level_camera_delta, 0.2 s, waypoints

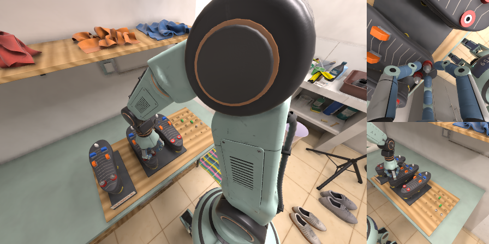R -149 529 287, 0 100 -1, 69 -1 -72, 32, tips 0 -24 146, 21 12 146, -21 12 147. Base. Camera 714, 0 75 67, 100 0 0

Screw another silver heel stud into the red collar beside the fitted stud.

R500501500500500500498t500502500i498499500m502499500 B500500500
